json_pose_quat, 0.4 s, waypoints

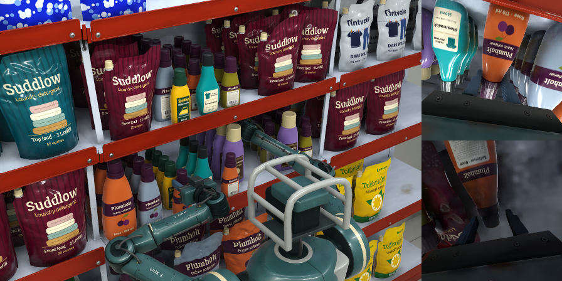R 783 -302 1193, 98 -18 -5, 18 98 0, 61. L 479 69 1162, 99 -2 -14, 2 100 0, 40. Base. Camera -830 854 2121, 73 -50 -47, -56 -83 0
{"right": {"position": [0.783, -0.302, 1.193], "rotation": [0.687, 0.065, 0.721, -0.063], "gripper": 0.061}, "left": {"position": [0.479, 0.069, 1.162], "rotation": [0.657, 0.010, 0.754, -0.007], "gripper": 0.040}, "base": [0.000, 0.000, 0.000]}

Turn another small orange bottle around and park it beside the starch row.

{"right": {"position": [0.783, -0.301, 1.193], "gripper": 0.022}, "left": {"position": [0.479, 0.069, 1.161], "rotation": [0.654, 0.011, 0.756, -0.007], "gripper": 0.061}}
